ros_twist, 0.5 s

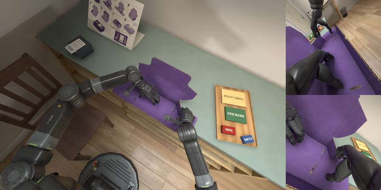R 619 -160 837, 4 11 -99, 100 1 4, 66, tips 14 6 124, 21 88 125, 4 87 125, -13 88 122, -28 90 109. L 623 51 815, 1 -1 -100, -10 99 -2, 92, tips 15 7 125, 21 -98 126, 4 -103 124, -13 -101 121, -27 -99 105. Base. Camera 319 -62 1602, 37 18 -91, 54 -84 5

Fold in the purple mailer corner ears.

right_twist: {linear: {x: 0.000, y: 0.000, z: 0.000}, angular: {x: 0.00, y: 0.00, z: 0.00}}
right_gripper: {position: 0.066}
right_thumb: {thumb_x: 0.000, thumb_y: 0.000, thumb_z: 0.000}
right_index: {index_x: 0.000, index_y: 0.000, index_z: 0.000}
right_middle: {middle_x: 0.000, middle_y: 0.000, middle_z: 0.000}
right_ring: {ring_x: 0.000, ring_y: 0.000, ring_z: 0.000}
right_little: {little_x: 0.000, little_y: 0.000, little_z: 0.000}
left_twist: {linear: {x: 0.000, y: 0.000, z: 0.000}, angular: {x: 0.00, y: 0.00, z: 0.00}}
left_gripper: {position: 0.077}
left_thumb: {thumb_x: 0.000, thumb_y: 0.005, thumb_z: -0.002}
left_index: {index_x: 0.002, index_y: -0.002, index_z: 0.000}
left_middle: {middle_x: -0.001, middle_y: -0.002, middle_z: -0.002}
left_ring: {ring_x: 0.000, ring_y: 0.000, ring_z: 0.000}
left_little: {little_x: 0.000, little_y: 0.000, little_z: 0.000}
cmd_vel: {linear: {x: 0.000, y: 0.000}, angular: {z: 0.000}}
